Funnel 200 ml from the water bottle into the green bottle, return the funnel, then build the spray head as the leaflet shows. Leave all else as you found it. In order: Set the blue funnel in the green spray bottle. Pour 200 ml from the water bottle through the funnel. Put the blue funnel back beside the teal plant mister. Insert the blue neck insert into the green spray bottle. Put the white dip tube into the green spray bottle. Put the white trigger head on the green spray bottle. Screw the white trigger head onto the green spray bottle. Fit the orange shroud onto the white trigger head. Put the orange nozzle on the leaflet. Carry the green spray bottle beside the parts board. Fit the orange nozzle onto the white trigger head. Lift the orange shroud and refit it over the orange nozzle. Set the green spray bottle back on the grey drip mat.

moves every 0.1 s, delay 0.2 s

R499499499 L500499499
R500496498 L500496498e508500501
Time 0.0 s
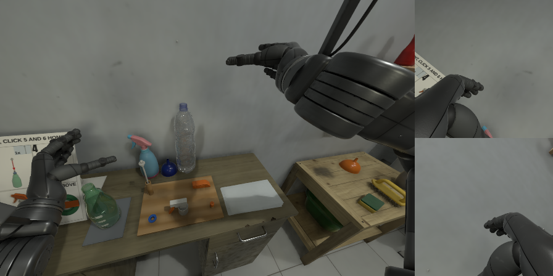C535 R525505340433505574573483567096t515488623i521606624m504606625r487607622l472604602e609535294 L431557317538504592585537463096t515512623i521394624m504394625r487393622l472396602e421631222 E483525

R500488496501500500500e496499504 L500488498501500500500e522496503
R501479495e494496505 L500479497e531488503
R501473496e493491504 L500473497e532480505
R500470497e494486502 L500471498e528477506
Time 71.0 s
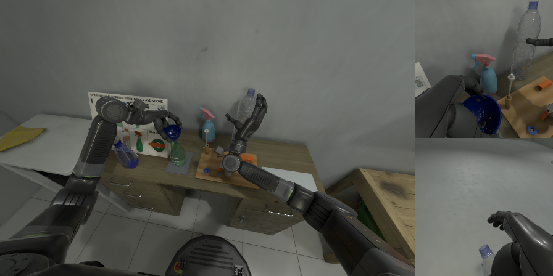C547 R532570363479466592560421485096t515476616i521618617m504618618r487619614l472615594e590603278 L467598348548586483463502407061t515492624i524418625m506414625r490457556l478458551e403606281 E507544

R481473498517500452500e533453509
R480486496517503452500e527456507
R479499494518507452500e523461504
R478507492519508453500e519464502
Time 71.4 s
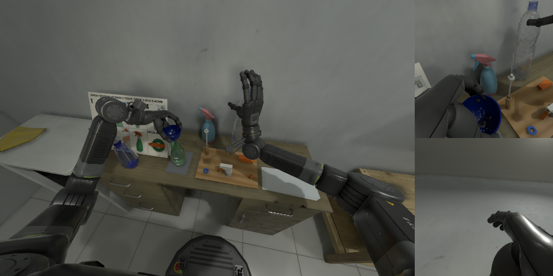C547 R523559362456468584500407464096t515476616i521618617m504618618r487619614l472615594e603585282 L467598348548586483463502407061t515492624i524418625m506414625r490457556l478458551e403606281 E507544

R477511492519509453500e516464502
R476512492519509454500e513464502
R476514491521510454500e510466502
R477517489525509456500e505471503
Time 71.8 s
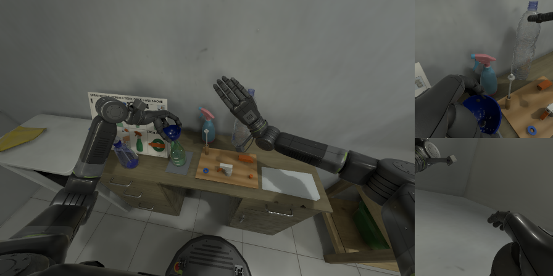C547 R513563359449477583442439447096t515476616i521618617m504618618r487619614l472615594e610571282 L467598348548586483463502407061t515492624i524418625m506414625r490457556l478458551e403606281 E507544

R478521488529508459500e501480504
R478526486534506463500e497490505
R479530485538504467500e494501505
R481531484540502470500e493506504
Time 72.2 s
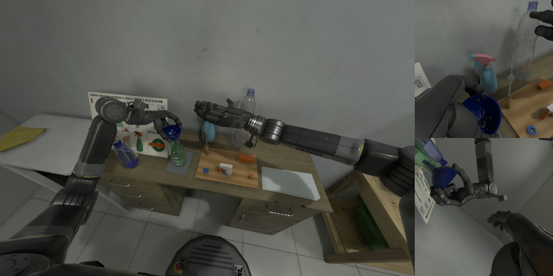C547 R503571354445474580417504444096t515476616i521618617m504618618r487619614l472615594e611564283 L467597348548586483463502407061t515492624i524418625m506414625r490457556l478458551e403606281 E507544

R481531483541500472500
R482531483541499473500
R483530484540500474500
R483528485538500475500
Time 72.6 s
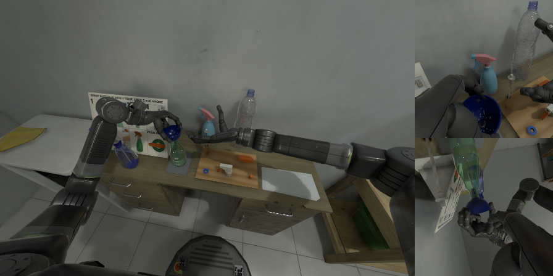C547 R495585347432458560430563466096t515476616i521618617m504618618r487619614l472615594e608569285 L467598348548586483463502407061t515492624i524418625m506414625r490457556l478458551e403606281 E507544

R485524486534500477500
R488519488528500481500
R491514490522500486500
R494510493515500490500
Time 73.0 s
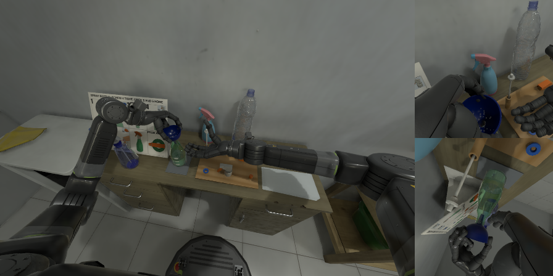C547 R488595341418457539456589505096t515476616i521618617m504618618r487619614l472615594e605574286 L467598348548586483463502407061t515492624i524418625m506414625r490457556l478458551e403606281 E507544

R497504496507500495500
hold
hold
R501499499
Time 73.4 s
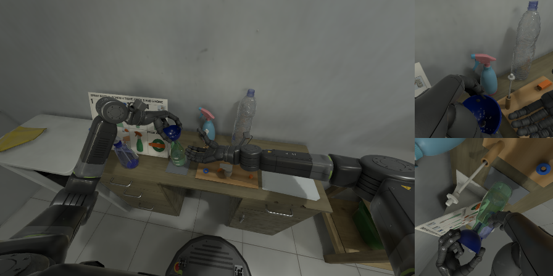C547 R486598339415460533464592518096t515476616i521618617m504618618r487619614l472615594e604576286 L467598348548586483463502407061t515492624i524418625m506414625r490457556l478458551e403606281 E507544

Rt500501501i500499501m500499500r500499501
Rt500504503i501495504m501497502r500480505l500494505
Rt503507505i502491506m501493505r501442495l502465513
Rt501510506i502490506m502490506r502428468l506433498
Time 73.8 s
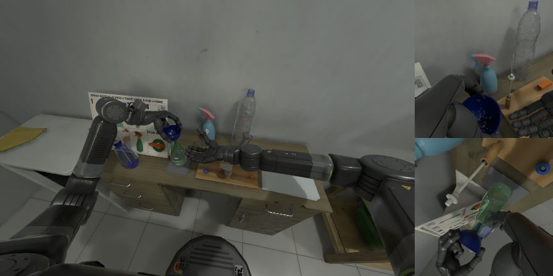C547 R486598339415460533464592517096t515477617i521617618m504617619r487613616l472614595e604576286 L467598348548586483463502407061t515492624i524418625m506414625r490457556l478458551e403606281 E507544

Rm501491505r502448451l507434466
Rt498505503i501496502r502480463l504463455
Rl501492471
Rl500500491
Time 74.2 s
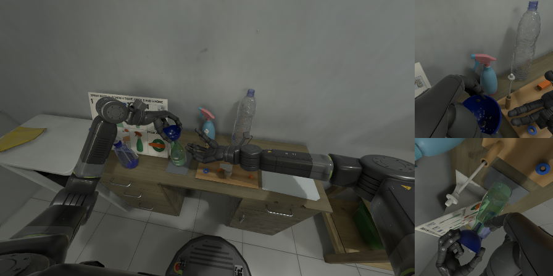C547 R486598339415460533464592517096t516487623i523606624m506607625r489540573l479538572e604576286 L467598348548586483463502407061t515492624i524418625m506414625r490457556l478458551e403606281 E507544

Rt500508502i500498501m500498500r500500495l501500496 L501497499
Rt500513502i500493501m500492500 L501484499499500499500
Rt500517501i500489501m500488500 L500469500497499498500
Rt500512500i500490500m500488500 L499465504490497494500
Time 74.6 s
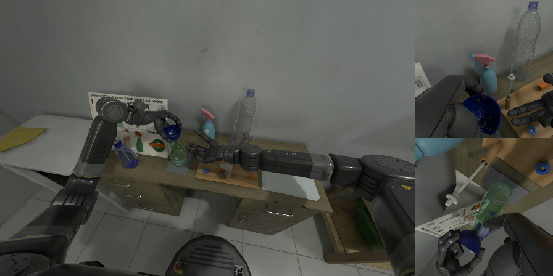C547 R486598339415460533464592517093t515495624i524602625m506603625r490540567l479539560e604576286 L467596348549586483463502407061t515492624i524418625m506414625r490457556l478458551e403605282 E507544

R499499499t500510500i500494499m500488500 L499472507483495490500
R490498501t500512500i500492499m500488500 L499482509479494487500
R479497503t500514500i500490500m500488500 L498490508478493486500
R475496503i500489500m501488500 L497495508478493486500
